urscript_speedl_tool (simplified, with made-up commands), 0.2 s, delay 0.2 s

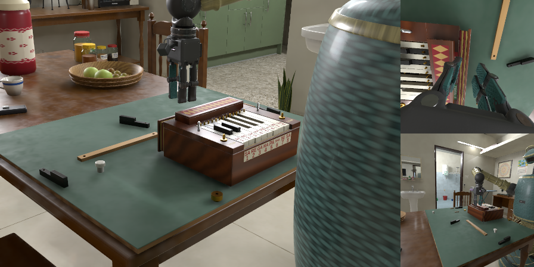R -37 344 1168, 0 100 0, -55 0 83, 34. Base. Camera 508, 1 36 93, 100 -3 0

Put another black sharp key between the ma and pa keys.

speedl(in_tool([-0.030, 0.156, 0.018, -0.01, 0.01, -1.72]), a=5)
rq_move(177)
set_base([0.000, 0.000, 0.00])
